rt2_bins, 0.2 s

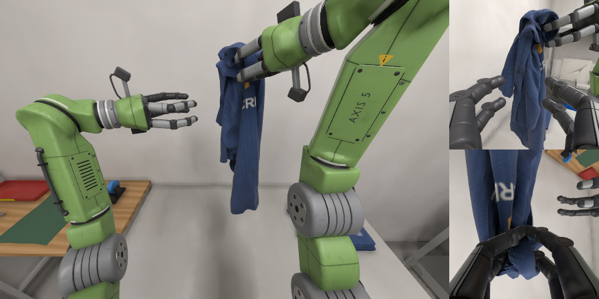R 522 -44 777, 76 54 -37, -58 82 1, 0, tips 19 -2 146, 18 6 147, -18 3 146, -18 -17 144. L 520 96 692, 43 -90 -4, -90 -44 0, 56, tips 18 36 147, 18 -36 147, -18 -36 147, -18 36 147. Base. Head 0 32. Camera 124 1 815, 85 0 -53, 0 -100 0

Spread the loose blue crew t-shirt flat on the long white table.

0 128 128 128 128 128 128 255 128 128 128 128 128 128 128 128 128 128 128 128 137 121 130 128 129 127 141 128 128 128 128 128 128 128 128 128 128 128 128 128 128 128 128 128
